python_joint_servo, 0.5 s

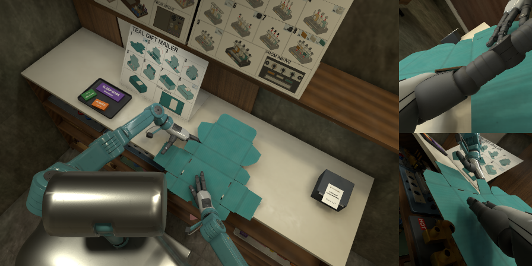R joints 23 32 -65 108 -4 -40 43, 397 -24 758, 21 20 -96, 76 58 29, 34, tips 56 104 75, 27 145 94, 5 160 94. L joints 54 17 -33 33 88 -71 -82, 562 169 770, -8 -25 -96, -34 92 -21, 96, tips 122 0 32, 28 -145 95, 4 -153 102. Torso joints 313. Base. Camera 17 -193 1945, 47 25 -85, 53 -84 5
right.servo_j([0.410, 0.552, -1.132, 1.889, -0.071, -0.697, 0.758])
right.gripper.move(0.034)
right.move_thumb(0.056, 0.104, 0.075)
right.move_index(0.027, 0.145, 0.094)
right.move_middle(0.005, 0.160, 0.094)
left.servo_j([0.943, 0.292, -0.569, 0.580, 1.532, -1.231, -1.429])
left.gripper.move(0.096)
left.move_thumb(0.122, 0.000, 0.032)
left.move_index(0.028, -0.145, 0.095)
left.move_middle(0.004, -0.153, 0.102)
torso.move(0.313)
base.move(0.000, 0.000, 0.000)

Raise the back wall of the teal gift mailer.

right.servo_j([0.454, 0.546, -1.166, 1.867, 0.019, -0.757, 0.732])
right.gripper.move(0.018)
right.move_index(0.027, 0.138, 0.100)
right.move_middle(0.005, 0.147, 0.108)
left.servo_j([0.946, 0.317, -0.570, 0.663, 1.548, -1.343, -1.288])
left.move_index(0.027, -0.149, 0.090)
left.move_middle(0.004, -0.154, 0.102)
